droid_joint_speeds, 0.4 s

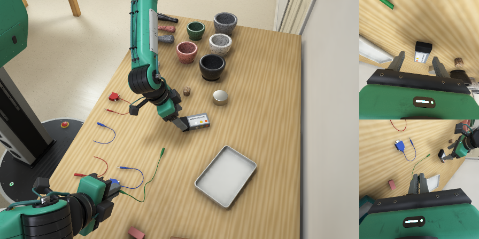R joints 74 45 -73 78 -65 71 -154, 690 -203 959, 1 68 -73, 0 73 68, 5. L joints 97 20 -119 87 68 -69 112, 710 131 867, 41 25 -88, -58 81 -4, 74. Torso joints 612. Camera 943 -374 1579, -26 55 -79, 91 42 0

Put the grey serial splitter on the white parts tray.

[0.00, 0.00, 0.00, 0.00, 0.00, 0.00, 0.00, 1.00, -0.02, -0.02, -0.03, -0.06, -0.01, -0.07, 0.00, 0.32, 0.000]
